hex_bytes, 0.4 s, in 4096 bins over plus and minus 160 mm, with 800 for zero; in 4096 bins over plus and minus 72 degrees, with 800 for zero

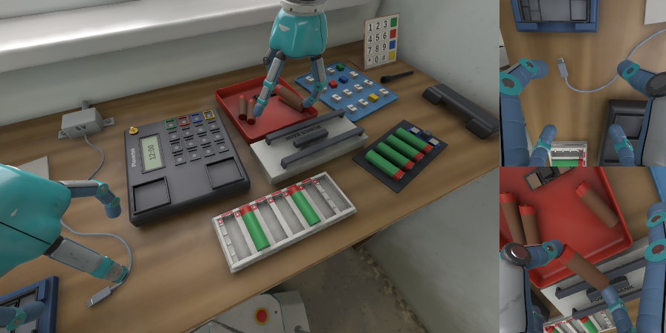R 72 233 342, 1 100 -1, 69 -1 -72, 59, tips 0 -35 123, 80 0 120, 0 38 123, -82 0 120. L -182 237 62, -1 100 0, -94 -1 35, 91, tips 0 52 123, 52 0 123, 0 -52 123, -52 0 123. Base. Head -7 53. Camera 311, 0 80 60, 100 0 0

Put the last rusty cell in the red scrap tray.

8DF6EC9E97EF8037ACA5480080080080080080080080080080080080080080080080080080046E800800800800800800800800800800800800800800800800800
